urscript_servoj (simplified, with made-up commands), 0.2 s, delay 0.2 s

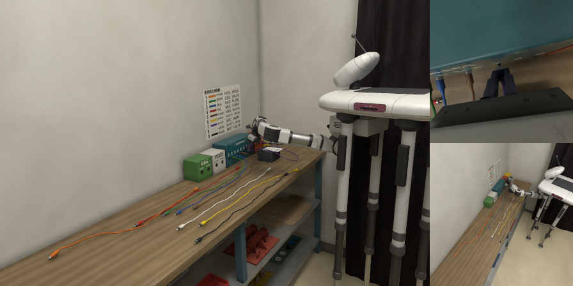R joints -54 102 90 95 99 76 -59, 860 84 64, 40 12 -91, 28 -96 -1, 14. Torso joints 558. Base. Camera -655 1452 668, 79 -56 -26, -59 -80 -7
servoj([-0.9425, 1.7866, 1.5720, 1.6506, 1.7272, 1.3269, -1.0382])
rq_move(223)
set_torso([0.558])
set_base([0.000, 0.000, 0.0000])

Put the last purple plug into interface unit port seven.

servoj([-0.9304, 1.7841, 1.5779, 1.6273, 1.7320, 1.3236, -1.0252])
rq_move(254)
set_base([0.000, 0.000, -0.0001])
